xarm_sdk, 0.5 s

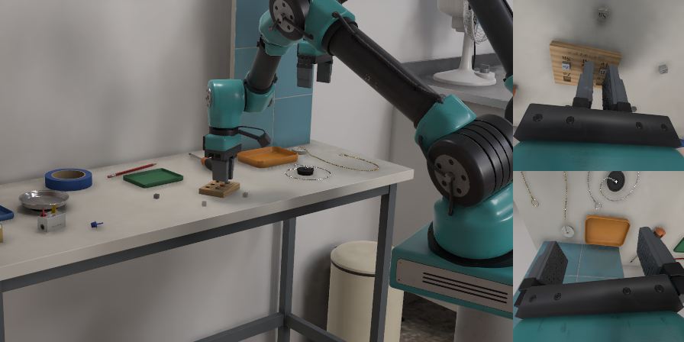R 636 -337 242, 0 0 -100, 0 100 0, 94. L 692 -6 48, -1 0 -100, -15 99 0, 16. Camera -407 1624 622, 50 -82 -27, -85 -53 4
right.set_servo_cartesian([635.7, -336.8, 241.5, 180.0, 0.0, -180.0])
right.set_gripper_position(850)
left.set_servo_cartesian([692.4, -6.1, 48.2, 179.8, -0.5, -171.6])
left.set_gripper_position(141)

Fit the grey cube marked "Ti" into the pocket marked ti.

left.set_servo_cartesian([698.8, 3.0, 36.3, 180.2, -0.2, -172.1])
